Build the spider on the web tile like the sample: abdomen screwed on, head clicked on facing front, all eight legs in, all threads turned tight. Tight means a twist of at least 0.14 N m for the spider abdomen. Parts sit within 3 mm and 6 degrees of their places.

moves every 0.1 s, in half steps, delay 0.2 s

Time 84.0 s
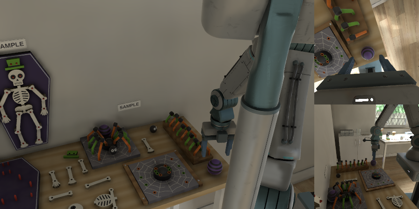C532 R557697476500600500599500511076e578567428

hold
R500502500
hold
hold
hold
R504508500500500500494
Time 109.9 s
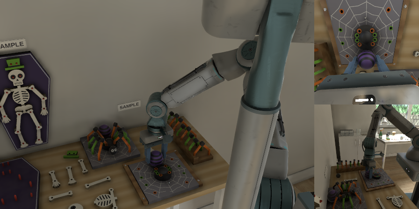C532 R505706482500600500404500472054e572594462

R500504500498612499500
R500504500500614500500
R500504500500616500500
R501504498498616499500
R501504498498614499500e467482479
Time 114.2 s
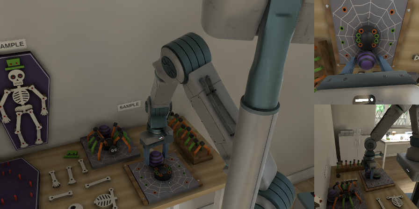C532 R504706482500600499420500440066e520580427

R500498500500388500500
R499498502500386500500
R499498502502386501500
R499498502502386501500
R500500500500384500500
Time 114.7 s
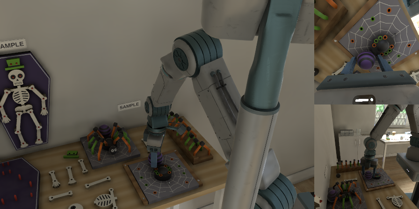C532 R504706482500600500501500400066e528578432

R500500500500384500500
R500500500500386500500
R500500500500386500500
R500500500500386500500
R500500500500386500500
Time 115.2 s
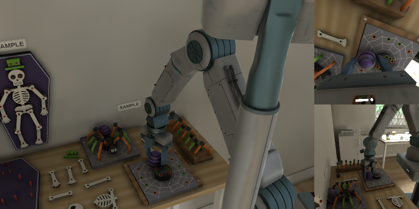C532 R504706482500600500591500460066e536578438

R500500500500386500500
R500500500500394500500
R500500500502432501500
R500500500500472500500
hold
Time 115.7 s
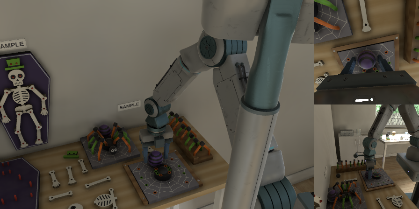C532 R504706482500600500590500544066e544579443

R500500500
R501500498500502500496
hold
R500500500500500500496
hold
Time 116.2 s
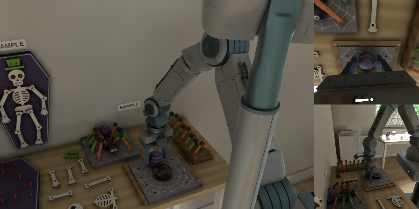C532 R504706482500600500587500549062e544579443

R500500500500500500496
hold
R500500500500500500496
hold
R500500500499506502496
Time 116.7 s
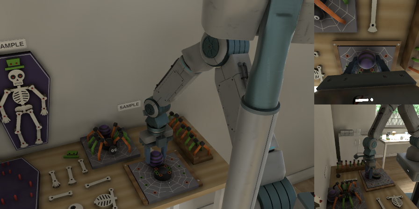C532 R504706482500600500587500549053e544579443

R500502500499528502500
R500502500500552500500
R500500500500486500500
R500498500500462500500
R502498501500478500496
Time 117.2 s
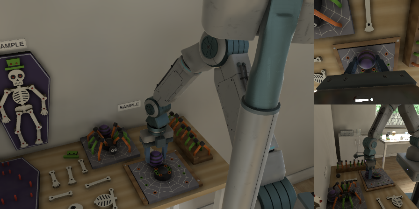C532 R504706482500600500595500532053e543579442

hold
R500498500
R500498500500506500500
R500498500500518500500
R500498500500524500500
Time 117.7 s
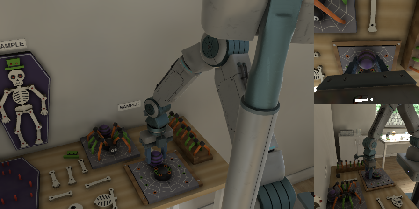C532 R504706482500600500588500548052e544579443

R500498500500516500500
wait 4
R500496500
hold
hold
R500496500500516500500
R500496500500526500500
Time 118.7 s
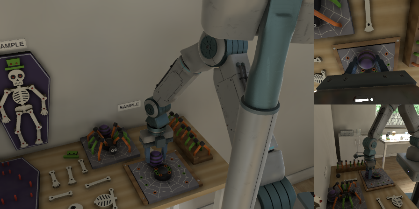C532 R504706482500600500593500538052e543579442

R500496500500522500500
hold
hold
R501496498500506500512
hold
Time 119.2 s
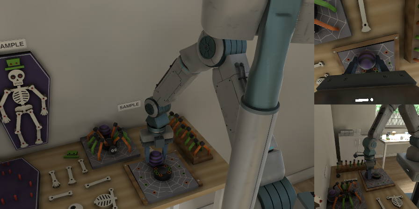C532 R504706483500600500596500528052e542578441

hold
hold
hold
R500498500
R500490500
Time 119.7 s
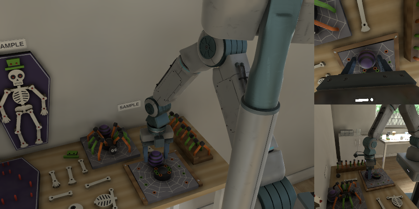C532 R504706482500600500597500526064e542578441

R500466500
R500440500
R500412506500498500500
R501398520502496501500
R499412559505486504500
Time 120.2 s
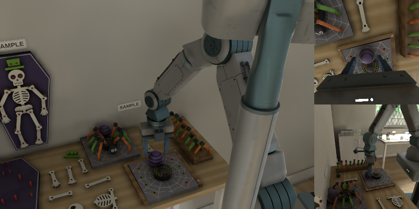C532 R504691483500600500597500526064e546573435

R499440600509478505500
R499472630512472507500
R497490640514468507500
R497498640514468507500
R497506640514470507500
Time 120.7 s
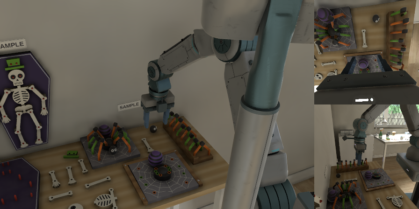C532 R504680512493599508588502547064e550576441

R496530625515472506500
R498558602513476505500
R499582561509486503500
R499592525
R497582503
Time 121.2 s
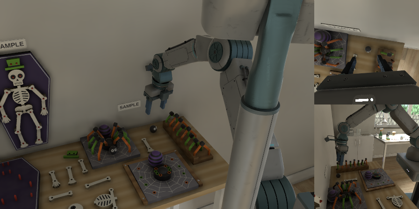C532 R504692537487598515577500563064e551593459

R498562499
R500536500
R501518498
R500506500
R500504500
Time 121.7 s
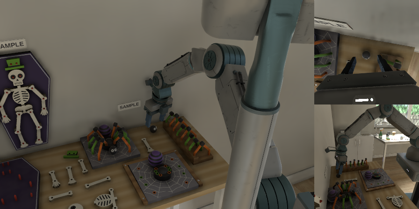C532 R504704537487598516577500563064e550599463

hold
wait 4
R503502499
hold
R500500500
hold
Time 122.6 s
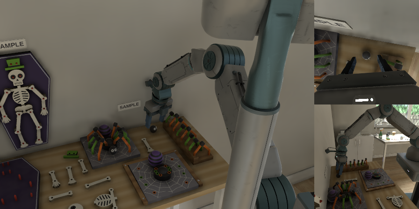C532 R504705536487598516577500563064e550599463

hold
R499510502500500500477
R496520505
R496526505
R496526505
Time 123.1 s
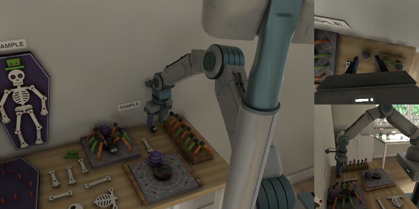C532 R503706537487598516577500563041e549601464

R496528505
R494528504e501522513
R497518503e505516510
R499508502e502508505
R500502500e499502502
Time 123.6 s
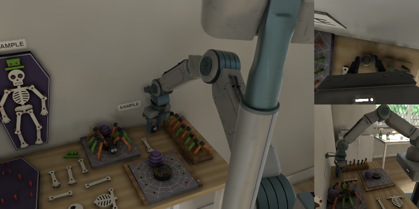C532 R502713538487598516577500563041e548605467

R500502500e497502501
hold
hold
hold
R500500500500500500460
hold
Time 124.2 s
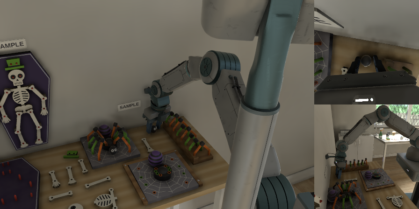C532 R502714538487598516577500563041e548606467

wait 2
R500498500
R500496500
R500478500
R500452500
R501420498
